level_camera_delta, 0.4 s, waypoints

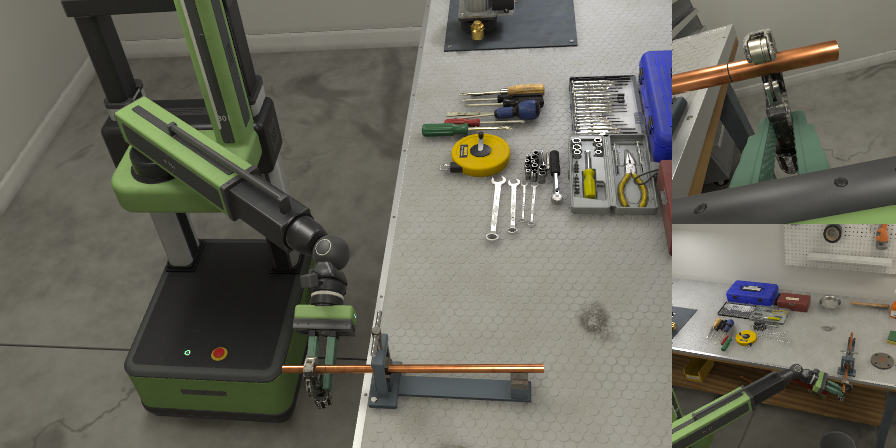R -208 1201 893, -14 38 -91, -99 2 16, 19. Camera 1186, -10 67 74, 99 15 0

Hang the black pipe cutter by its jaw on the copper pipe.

R522505498501499490481
